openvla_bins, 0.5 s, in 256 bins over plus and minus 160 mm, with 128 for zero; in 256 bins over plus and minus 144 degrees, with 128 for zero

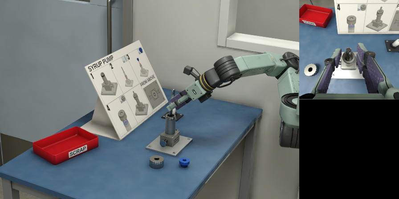R 87 18 1760, -67 48 57, 46 -33 82, 36. Camera 852, 2 -92 -38

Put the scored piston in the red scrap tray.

124 132 132 128 128 128 0
